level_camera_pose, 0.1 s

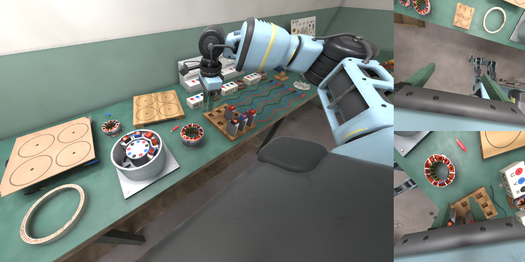R 42 313 424, -1 100 0, -25 0 97, 44. L -438 30 -212, 0 100 0, 81 0 59, 110. Base. Head -36 48. Camera 462, 0 74 67, 100 0 0
R510578356499600500475500597044 L391507197500600500581500559110 B500500500 E500500

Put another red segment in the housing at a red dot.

R523578362499600500460500592044
